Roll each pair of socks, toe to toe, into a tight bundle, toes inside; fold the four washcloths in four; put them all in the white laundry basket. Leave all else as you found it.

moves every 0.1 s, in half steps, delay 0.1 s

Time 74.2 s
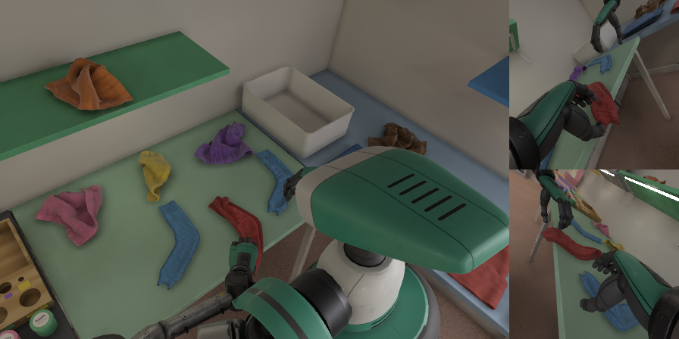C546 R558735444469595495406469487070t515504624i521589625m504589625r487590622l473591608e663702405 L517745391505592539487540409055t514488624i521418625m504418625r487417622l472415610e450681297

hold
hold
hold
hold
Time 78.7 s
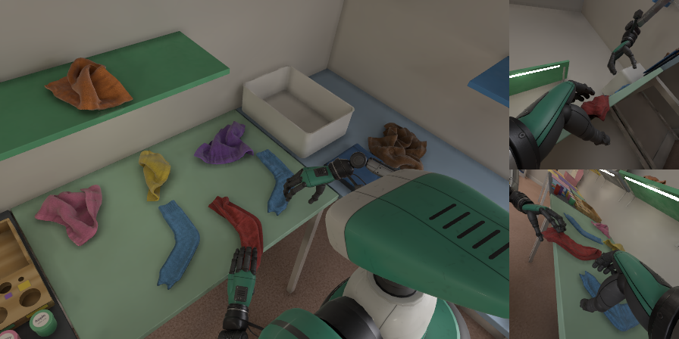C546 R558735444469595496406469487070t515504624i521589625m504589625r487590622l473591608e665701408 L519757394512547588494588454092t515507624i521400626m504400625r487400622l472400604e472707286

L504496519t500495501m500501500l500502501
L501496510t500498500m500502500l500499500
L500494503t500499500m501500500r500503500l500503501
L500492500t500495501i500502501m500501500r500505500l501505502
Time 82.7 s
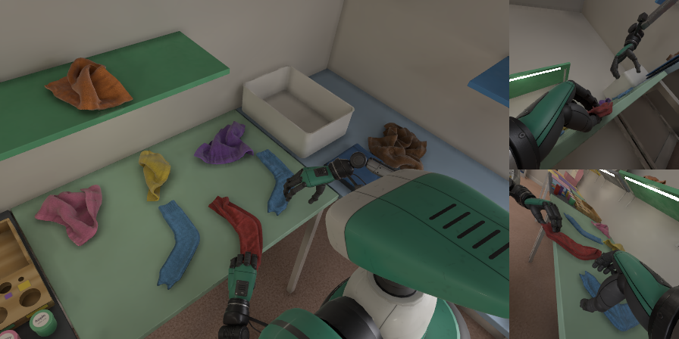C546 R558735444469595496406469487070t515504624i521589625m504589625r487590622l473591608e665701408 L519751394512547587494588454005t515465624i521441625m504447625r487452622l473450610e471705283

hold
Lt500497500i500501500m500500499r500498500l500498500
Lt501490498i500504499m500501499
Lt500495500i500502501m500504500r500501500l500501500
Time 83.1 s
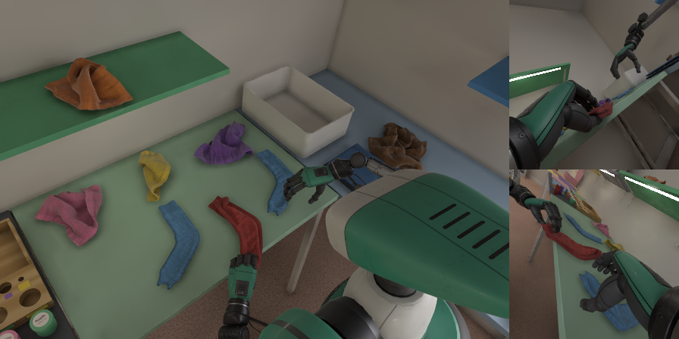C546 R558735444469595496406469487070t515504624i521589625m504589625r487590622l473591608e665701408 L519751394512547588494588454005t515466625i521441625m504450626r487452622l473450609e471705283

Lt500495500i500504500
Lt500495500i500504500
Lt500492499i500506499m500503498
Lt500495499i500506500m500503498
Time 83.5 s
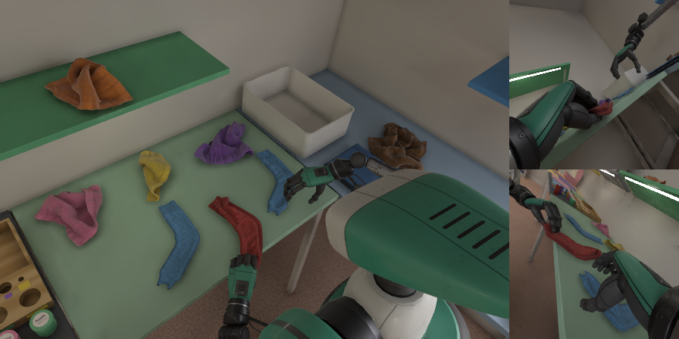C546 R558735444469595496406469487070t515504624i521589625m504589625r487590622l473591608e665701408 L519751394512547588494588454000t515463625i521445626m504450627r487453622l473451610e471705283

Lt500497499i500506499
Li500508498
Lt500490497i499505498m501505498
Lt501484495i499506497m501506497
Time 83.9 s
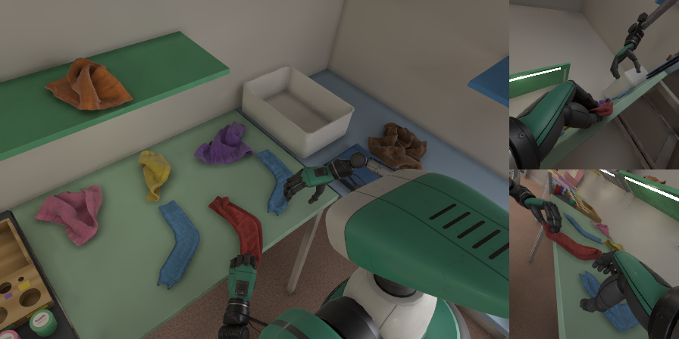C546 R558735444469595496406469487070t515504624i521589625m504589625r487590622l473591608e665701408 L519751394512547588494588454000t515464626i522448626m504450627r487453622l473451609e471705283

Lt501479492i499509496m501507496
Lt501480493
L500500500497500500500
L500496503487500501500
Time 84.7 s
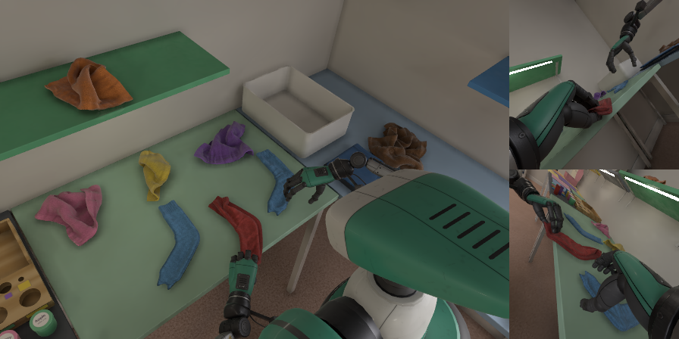C546 R558735444469595496406469487070t515504624i521589625m504589625r487590622l473591608e665701408 L519750395511561578492579439000t516462625i522447626m504450627r487453622l473451609e470702281

L501490504473500503500
L501492504472500505500
L501494504472502505500
L501492507472502505500
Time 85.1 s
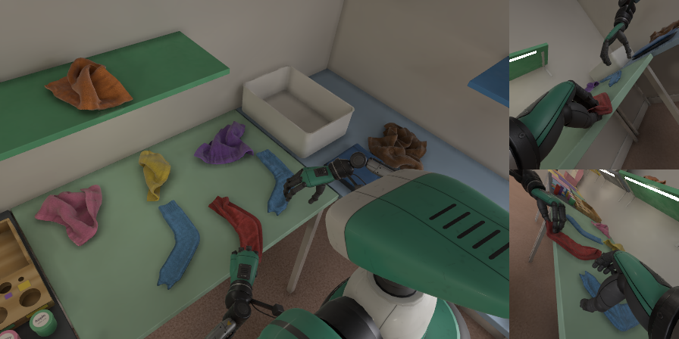C546 R558735444469595496406469487070t515504624i521589625m504589625r487590622l473591608e665701408 L519749396509576564490565425000t516462625i522447626m504450627r487453622l473451609e467698281

L501492507472500505500
L503494506469500505500
L503496506466500504500
L501496507464500506500
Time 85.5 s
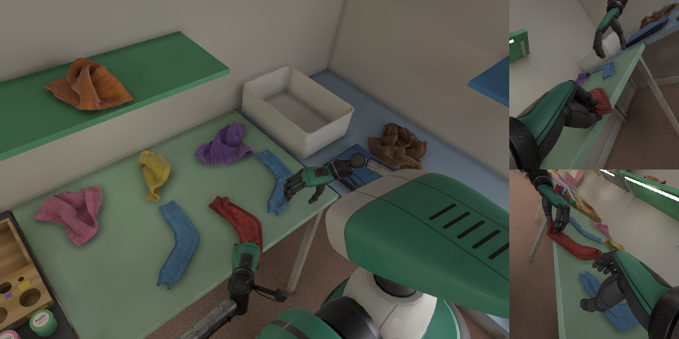C546 R558735444469595496406469487070t515504624i521589625m504589625r487590622l473591608e665701408 L519748397507588547488547413000t516462625i522447626m504450626r487453622l473451609e463689290

L501496507464500506500e489428570
L500494506464500506500
L500494506464500506500
L501494507464500506500
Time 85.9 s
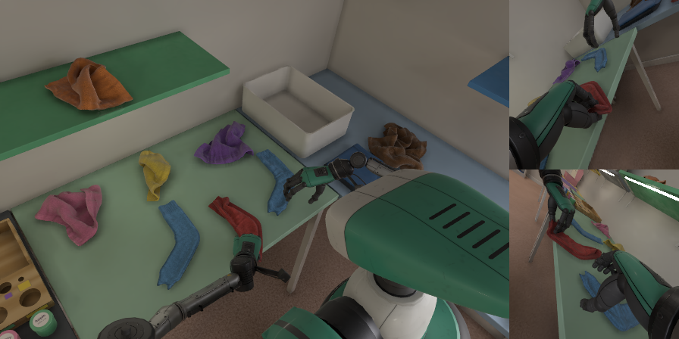C546 R558735444469595496406469487070t515504624i521589625m504589625r487590622l473591608e665701408 L519747397503597523486523404000t516462625i522447626m504450626r487453622l473451609e460675303

L503496509464500506500
L503496509464500506500
L501496507466500504500
L501496507466498504500e533446559
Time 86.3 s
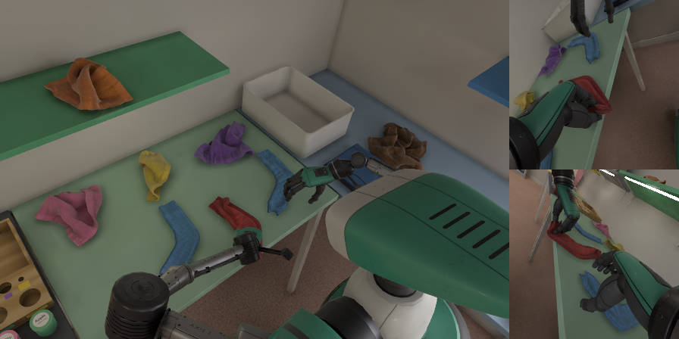C546 R558735444469595496406469487070t515504624i521589625m504589625r487590622l473591608e665701408 L519747398499600498486498401000t516462625i522447626m504450626r487453622l473451609e464661318

L501498507466498504500
L503496509466500504500
L503496509466500504500
L504498507466500504500
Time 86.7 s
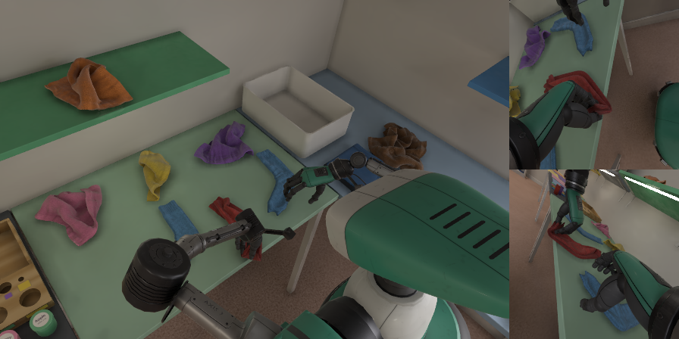C546 R558735444469595496406469487070t515504624i521589625m504589625r487590622l473591608e665700408 L519746399496596473487473405000t516462625i522447626m504450626r487453622l473451609e470652329

L504500507466500504500
L504500507467500506500
L503498509467500506500
L503498509466500504500e531534542
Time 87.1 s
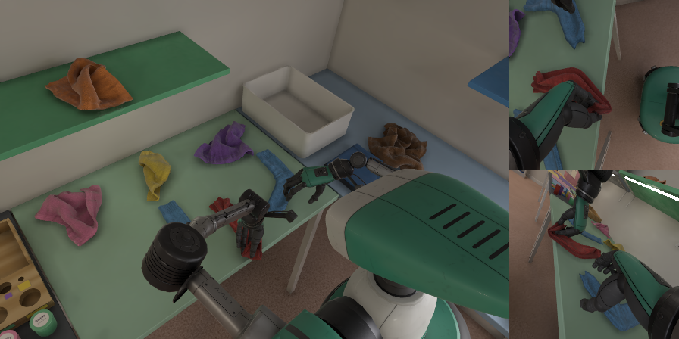C546 R558735444469595496406469487070t515504624i521589625m504589625r487590622l473591608e665701408 L519746400493586450488450414000t516462625i522447626m504451626r487453622l473451609e477653339

L503500509466500504500
L501502507467500506500
L501500507467500506500
L503500506467500506500
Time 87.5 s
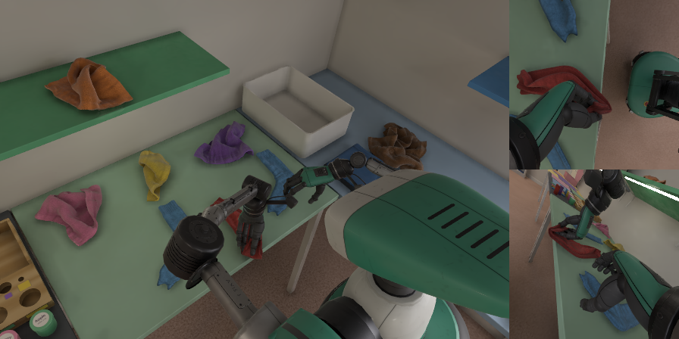C546 R558735444469595496406469487070t515504624i521589625m504589625r487590622l473591608e665701408 L519745401491571430490429430000t516462625i522447626m504451626r487453622l473451609e484660348

L503502506473502503500e543536531
L501502504494502500500e508524506
L499502501516500499500e475502482
L499502499526498498500
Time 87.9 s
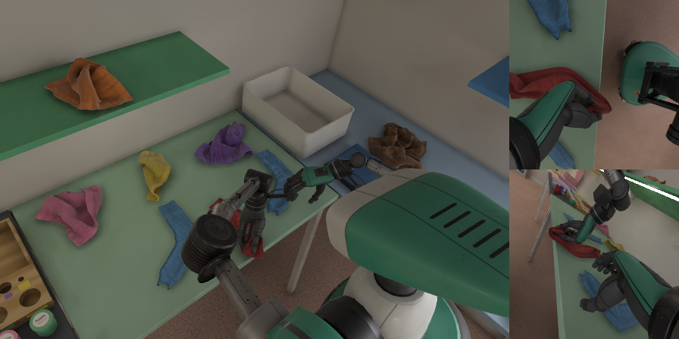C546 R558735444469595495406469487070t515504624i521589625m504589625r487590622l473591608e665700408 L520746402489562422491421439000t516462625i522447626m504451626r487453622l473451609e491666354

L500502500527500497500
L500502500528500495500
L500504500528500495500
L500504500526500495500
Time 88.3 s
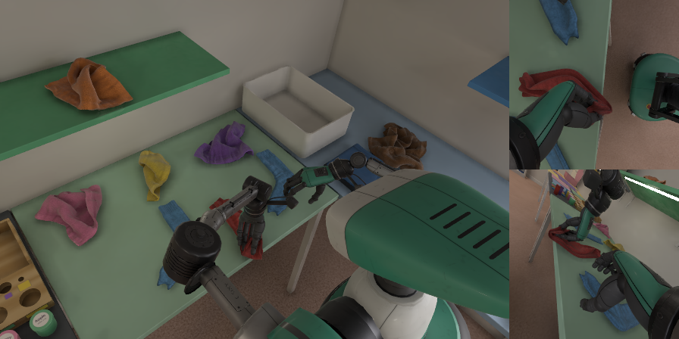C546 R558735444469595495406469487070t515504624i521589625m504589625r487590622l473591608e665701408 L520747402491577436489436424000t516461625i522447626m504451626r487453622l473451609e483663347

L500502500523500495500
L500500500514500498500
hold
hold
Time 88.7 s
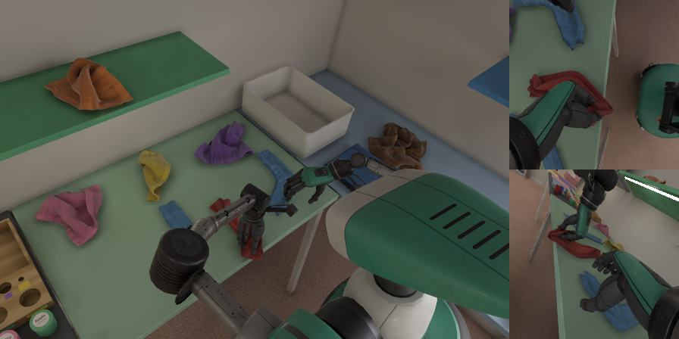C546 R558735444469595496406469487070t515504624i521589625m504589625r487590622l473591608e665701408 L520747403493585447488447416000t516461625i522447626m504450626r487453622l473451609e478662342

L500500500501500499500
L499500499510500499500
L499500499520498498500
L499500499527498497500
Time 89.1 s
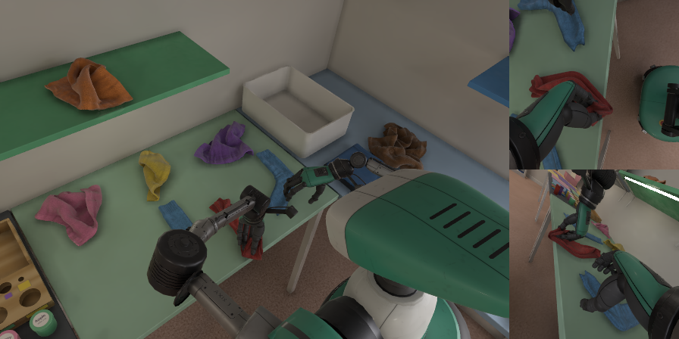C546 R558735444469595495406469487070t515504624i521589625m504589625r487590622l473591608e665701408 L520748403493587452488451414000t516461625i522447626m504450626r487453622l473451609e477662341

L500500497527500497500e477488469
L500500497526500495500
L500500497524500497500
L501500499516500496500
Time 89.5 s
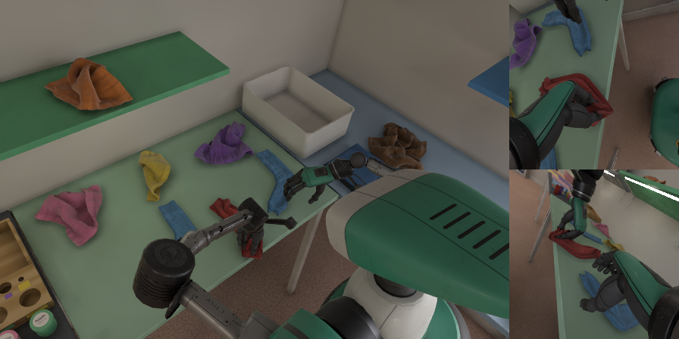C546 R558735444469595495406469487070t515504624i521589625m504589625r487590622l473591608e665701408 L520748404496595470487469406000t516461625i522447626m504450626r487453622l473451609e472660334

L500500500
hold
hold
L500502500501500501500
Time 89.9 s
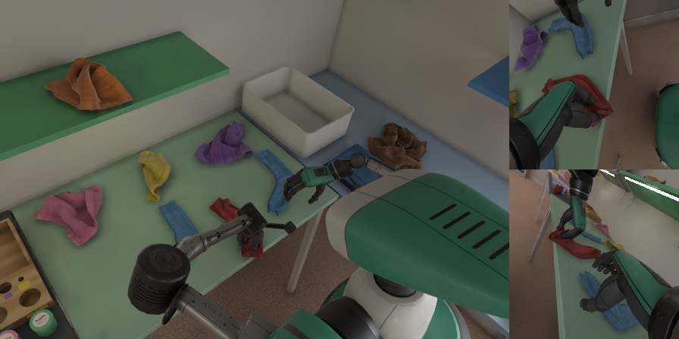C546 R558735444469595496406469487070t515504624i521589625m504589625r487590622l473591608e665701408 L520748404497597474487474404000t516461625i522447626m504450626r487453622l473451609e470660332

L500502497510500499500
L500504497519500496500
L499506496523500498500
L499506496523500498500
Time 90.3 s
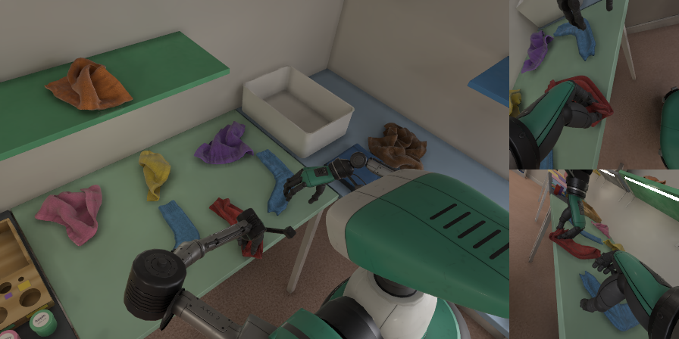C546 R558735444469595496406469487070t515504624i521589625m504589625r487590622l473591608e665701408 L520748404498599483487483402000t516461625i522447626m504450626r487453622l473451609e469661329

L500506497514500498500
L500500500494500500500
hold
L500500503496500501500
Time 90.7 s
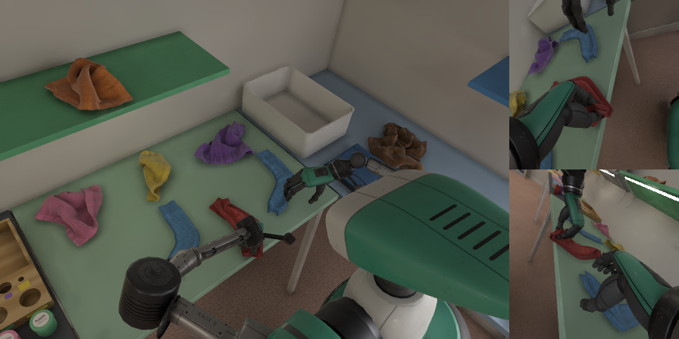C546 R558735444469595496406469487070t515504624i521589625m504589625r487590622l473591608e665701408 L520748403498599487486487402000t516461625i522447626m504450626r487453622l473451609e467662326

hold
L500500500
hold
L500502500503500500500
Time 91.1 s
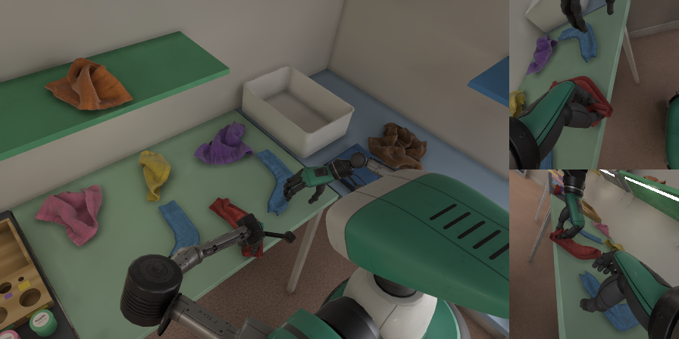C546 R558735444469595496406469487070t515504624i521589625m504589625r487590622l473591608e665701408 L520748404498599487486487402000t516461625i522447626m504450626r487453622l473451609e468662327

L501500501514500498500
L500500503526500495500
L501502501531500495500
L501502501531500495500
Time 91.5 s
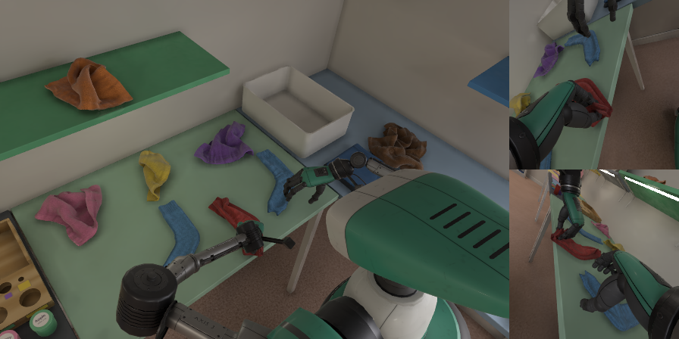C546 R558735444469595496406469487070t515504624i521589625m504589625r487590622l473591608e665701408 L520748405499600499486499401000t516461625i522446626m504450626r487453622l473451609e466664324

L501502501533500494500
L500502503528500495500
L501500504516500496500t500488496i498506498m500503498r500497500l499497500
L500500506507500499500t499496498i498502498m500498498r500494500l500494500
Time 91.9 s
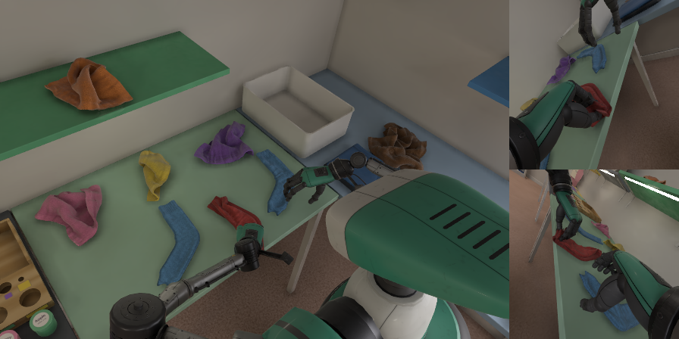C546 R558735444469595496406469487070t515504624i521589625m504589625r487590622l473591608e665701408 L521748406502598519486520403000t516461625i522446626m504450627r487453622l473451609e463674314

L501500507t499504499i499494499m500490499r500491500l500489500
L500498506t499500499i500500499m500496499r500494500l500495500
L500498506501500499500t500506500i500495500m500492500r500492500l499492500
L500498506t500505500i500497500m500497500l500495500
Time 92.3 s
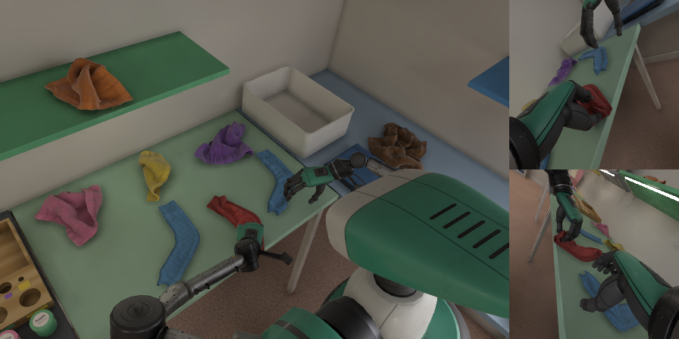C546 R558735444469595496406469487070t515504624i521589625m504589625r487590622l473591608e665701408 L521748407503598521486521403003t515462624i521443625m504443625r487445622l472443609e463676314

L501498504t500510500i500494500m500494500r500492500l500493500
L503498506503500500500t500506500i500498500m500498500r500497500l501497500
L503498506t500507500i500495500m500495500r500495500l500495500
L501498504t500502500
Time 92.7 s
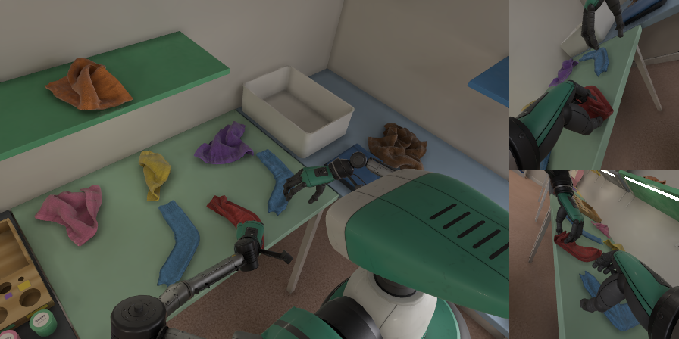C546 R558735444469595496406469487070t515504624i521589625m504589625r487590622l473591608e665701408 L521748408503597523486523404017t515470624i521438625m504438625r487438622l472436609e463676314

L500498503t500503500i500494500m500495500r500494500l500494500
L501498504r500496500
L501498504t500504500i500495500m500495500r500495500l500495500
L500498506503500500500i500497500m500497500l500497500
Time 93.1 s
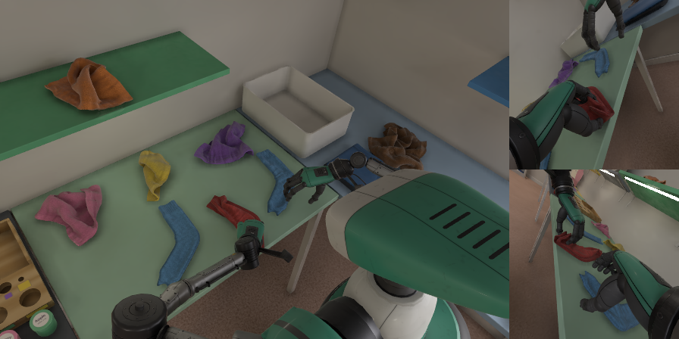C546 R558735444469595496406469487070t515504624i521589625m504589625r487590622l473591608e665701408 L521747409503597523486523404026t515474624i521432625m504433625r487432622l472430609e463676315

L500500506t500505500i500496500m500496500r500496500l500496500
L500500503504500499500m500497500
L500496500513500496500
L499496496521500496500
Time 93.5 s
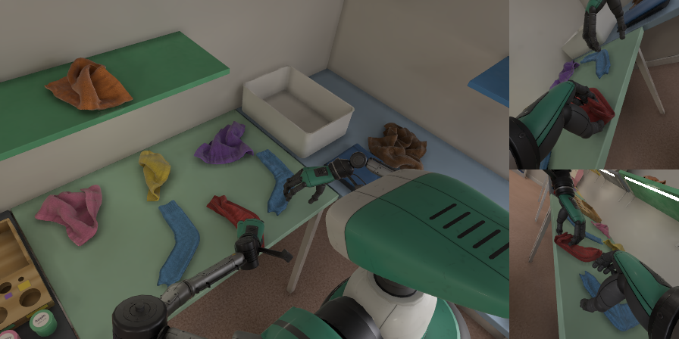C546 R558735444469595496406469487070t515504624i521589625m504589625r487590622l473591608e665701408 L521747410503597526486526404035t515478624i521428625m504428625r487427622l472426609e463677315

L499496493524500497500
L499496493526500495500
L500496494526500495500
L500498494521500496500
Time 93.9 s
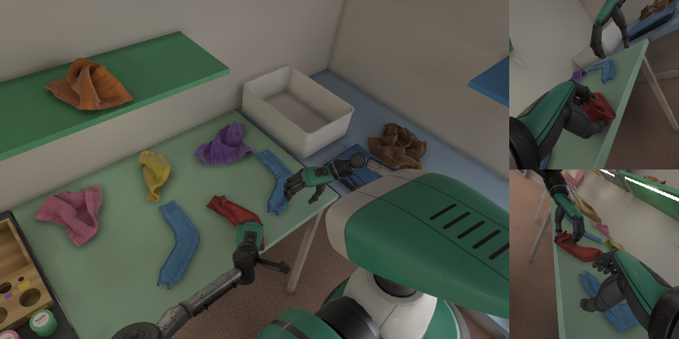C546 R558735444469595496406469487070t515504624i521589625m504589625r487590622l473591608e665701408 L521746410506590542487543411036t515479624i521428625m504428625r487427622l472425609e463686306

L500498497513500499500
hold
L500500500
hold
hold
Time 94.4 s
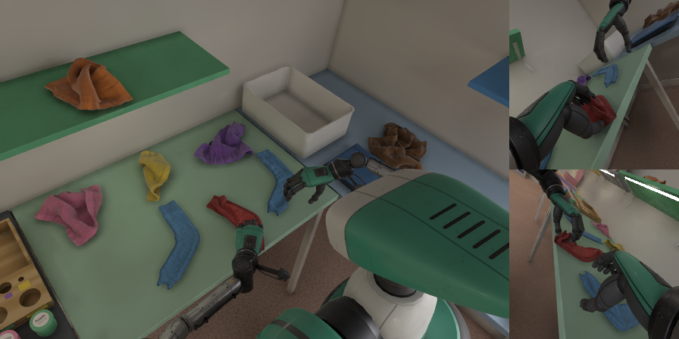C546 R558735444469595496406469487070t515504624i521589625m504589625r487590622l473591608e665701408 L521746409507587549488550414036t515479624i521428625m504428625r487427622l472425609e464692301

L500500497499500499500t500498500i500502500m500502500r500502500l500501500
L500502497497500500500t500496500m500501500r500506500l500506500
L500502497496500501500t501492499i500504499m500502499
L500502497494500500500t500496500i500504500m500505500l500503500
L500502497494500500500t500497500i500504500r500502500l500502500
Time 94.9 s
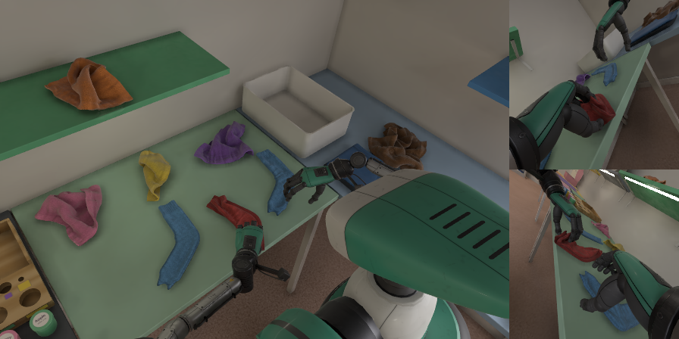C546 R558735444469595496406469487070t515504624i521589625m504589625r487590622l473591608e665701408 L521746409507588547488548413028t515474624i521431625m504429625r487433622l472431609e464691301

L499502496496500501500t500498501i500503501m500504501r500503500l500503500
L499502496496500501500t500497500i500504500m500504500
L500502494496500501500t500499500i500501500m500501500r500505500l500506500
L502502496494500500500t500493498i500504499m500503499r500506500l500506500
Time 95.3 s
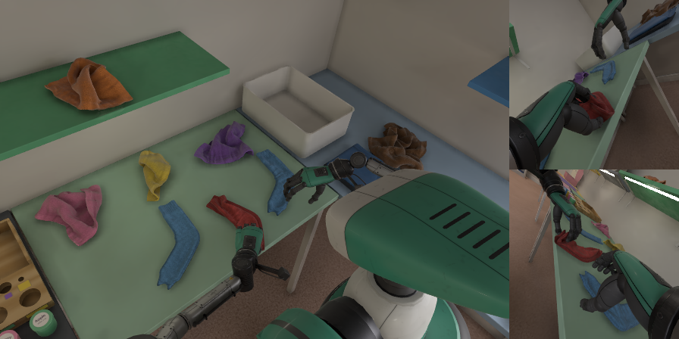C546 R558735444469595496406469487070t515504624i521589625m504589625r487590622l473591608e665701408 L521747408506589544488545411020t515471624i521435626m504435626r487436622l472433610e464690302

L500502497494500500500t500496500i500505500m500505500r500504500
L500502497496500501500
L499502496496500501500i500504500m500505500r500503500l501503500
L499502496496500501500t500497501i500504500m500504500
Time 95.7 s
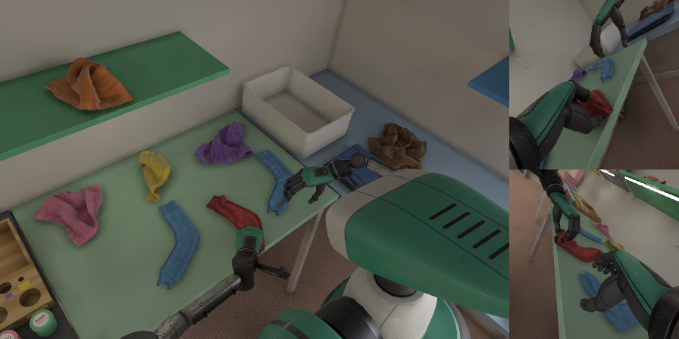C546 R558735444469595496406469487070t515504624i521589625m504589625r487590622l473591608e665701408 L521747407506591541487542410012t515467624i521440625m504440625r487440622l472439610e463688303

L500502497496500501500i500505500m500505500r500505500l500504500
L502500496494500500500t500496500i500505500m500505500r500506500l500506500
L500500497t500494500i500506500m500505500r500506500l500506500
L500502497497500500500t499494500i500506500m500505500r500506500l500506500
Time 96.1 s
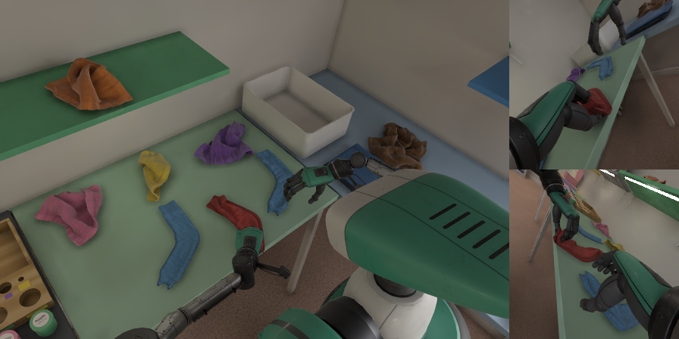C546 R558735444469595496406469487070t515504624i521589625m504589625r487590622l473591608e665701408 L521748406506592538487538408003t516464625i521445626m504446626r487446622l472445610e463687304

Lt500494500i500506499m500505500r500506500l500505500
Lt500491499i500507498m500506499
Lt500492498i499505499m500502499
Lt501487496i499508498m500504498
